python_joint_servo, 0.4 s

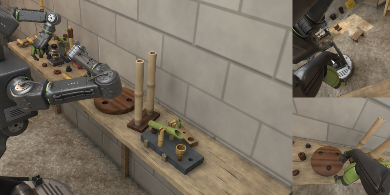R joints 105 43 -89 131 64 -89 116, 435 -98 214, 11 29 -95, 93 -37 0, 51, tips 15 14 125, 24 79 125, 6 80 125, -10 40 66, -21 39 60. L joints 125 56 -115 108 131 -111 -121, 332 299 223, 11 12 -99, 99 8 12, 51, tips 15 -14 124, 23 -79 126, 6 -79 126, -9 -40 66, -21 -39 59. Torso joints 346. Base. Camera -307 -1266 971, 57 62 -53, 75 -66 4
right.servo_j([1.825, 0.752, -1.561, 2.280, 1.121, -1.548, 2.016])
right.gripper.move(0.051)
right.move_thumb(0.015, 0.014, 0.125)
right.move_index(0.024, 0.079, 0.125)
right.move_middle(0.006, 0.080, 0.125)
right.move_ring(-0.010, 0.040, 0.066)
right.move_little(-0.021, 0.039, 0.060)
left.servo_j([2.180, 0.981, -2.004, 1.890, 2.282, -1.939, -2.114])
left.gripper.move(0.051)
left.move_thumb(0.015, -0.014, 0.124)
left.move_index(0.023, -0.079, 0.126)
left.move_middle(0.006, -0.079, 0.126)
left.move_ring(-0.009, -0.040, 0.066)
left.move_little(-0.021, -0.039, 0.059)
torso.move(0.346)
base.move(0.000, 0.000, 0.000)

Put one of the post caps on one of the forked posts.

right.servo_j([1.728, 0.424, -1.650, 2.106, 0.999, -1.579, 2.137])
right.move_index(0.024, 0.080, 0.125)
right.move_ring(-0.010, 0.040, 0.065)
right.move_little(-0.021, 0.039, 0.059)
left.servo_j([2.181, 0.982, -2.003, 1.890, 2.283, -1.941, -2.114])
left.move_index(0.023, -0.080, 0.126)
left.move_middle(0.006, -0.080, 0.126)
left.move_ring(-0.010, -0.040, 0.066)
left.move_little(-0.021, -0.039, 0.058)
torso.move(0.345)
